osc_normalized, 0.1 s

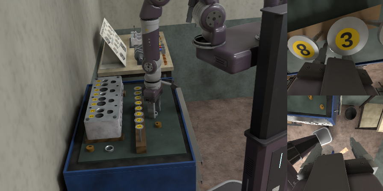R 394 12 282, 5 26 -97, 98 -20 0, 94. L 139 410 29, 0 1 -100, 61 -79 -1, 50. Base. Camera -854 950 736, 78 -39 -48, -48 -87 -8

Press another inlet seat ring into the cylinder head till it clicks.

[0.000, 0.000, 0.000, 0.000, 0.000, 0.000, -1.00, 0.000, 0.000, 0.000, 0.000, 0.000, 0.000, -0.05, 0.000, 0.000, 0.000]
